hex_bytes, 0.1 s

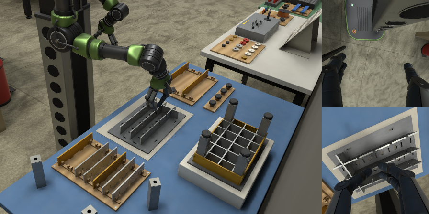R 50 724 983, -8 99 -6, -76 -10 -64, 14, tips 0 -16 146, 12 15 146, -12 15 146. L -239 744 1513, -9 99 4, -90 -10 41, 126, tips 0 75 145, 12 -74 147, -12 -74 147. Base. Camera 822, 6 60 80, 100 -9 0

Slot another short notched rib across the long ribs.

8528EF81C8137F98E5E3A800800800800800800800800800800800800800800800000800800800800800800800800800800800800
